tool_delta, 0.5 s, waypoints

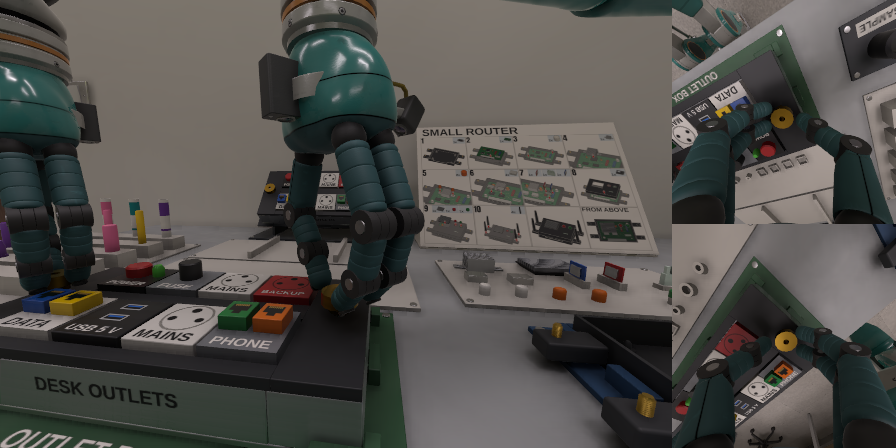R 1 66 183, 3 100 -4, 60 -5 -80, 26, tips 0 -23 146, 12 21 146, -12 21 146. L -233 68 217, 4 100 -3, -78 5 62, 26, tips 0 22 145, 12 -21 146, -12 -21 147. Base. Camera 133, 0 16 99, 100 0 0

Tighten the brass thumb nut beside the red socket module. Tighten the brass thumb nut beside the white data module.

R498501506500504403483t500508499i500493500m500493500 L501500504501495403494t500497499i500502500m500503500
